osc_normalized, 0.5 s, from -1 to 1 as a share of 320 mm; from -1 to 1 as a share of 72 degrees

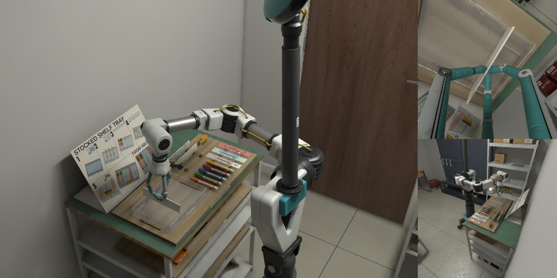R 510 111 109, 5 1 -100, -13 99 0, 0, tips 0 -8 199, 4 3 199, -4 3 199. Base. Camera -609 1147 1491, 52 -62 -59, -77 -64 0

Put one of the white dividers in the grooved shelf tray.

[-0.001, -0.001, -0.038, -0.013, 0.005, -0.012, 0.98, 0.000, 0.000, 0.000, 0.000, 0.000, 0.000, 0.000, 0.000, 0.000, 0.000, 0.000, 0.000]
